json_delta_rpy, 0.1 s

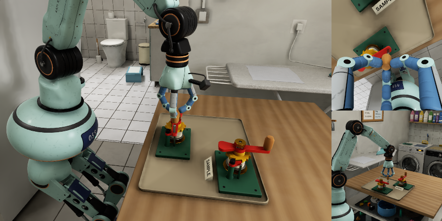R 397 -156 154, 1 1 -100, -89 -47 -1, 17, tips 0 -18 133, 14 8 133, -14 7 133. Base. Camera 437 -735 479, -10 87 -48, 99 13 2

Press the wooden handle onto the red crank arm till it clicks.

{"arm": {"position": {"x": -0.5, "y": -0.5, "z": -0.1}, "grip": 0.02}}
